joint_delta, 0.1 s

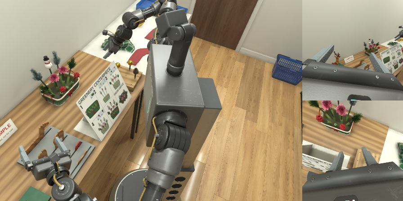R joints 59 107 -80 131 -40 -25 -83, 350 -570 310, 53 -13 -84, 9 -97 20, 56. L joints 22 47 8 127 -56 5 -121, 512 245 513, 57 -82 -7, -79 -53 -30, 110. Torso joints 928. Base. Camera 262 736 1295, -13 -68 -72, -99 5 14

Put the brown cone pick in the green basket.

R492590448522553533515500 B500500500
